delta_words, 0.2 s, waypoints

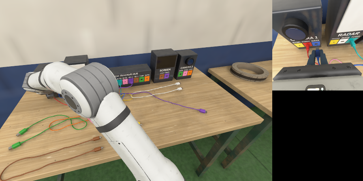R -430 446 569, -17 72 67, 97 1 23, 15. Base. Head -12 38. Camera 530, 0 61 79, 100 0 0

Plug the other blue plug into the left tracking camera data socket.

R left 6 down 17 away 8 ccw 1 close 15 B500500500 E500500
